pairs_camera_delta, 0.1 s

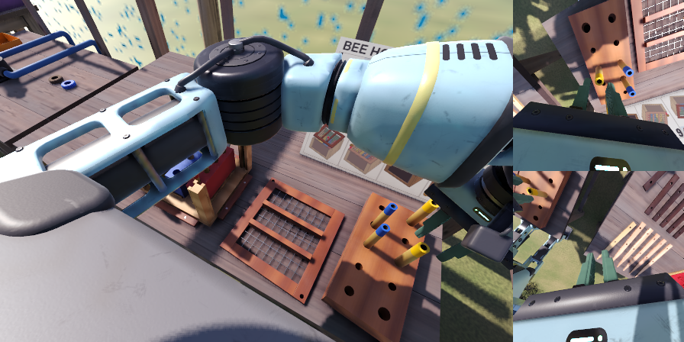R 471 92 160, 0 63 78, 96 -23 19, 14. L 269 106 339, -1 62 78, -43 -71 56, 29. Base. Head 29 52. Camera 484, 0 -62 -78

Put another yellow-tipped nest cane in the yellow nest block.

R: position x=-1 y=+0 z=+0 | L: position x=+0 y=+3 z=+6 rotation rx=+0.0 ry=+0.2 rz=-0.2 | base forward=+0 left=+0 turn_left=+0.0
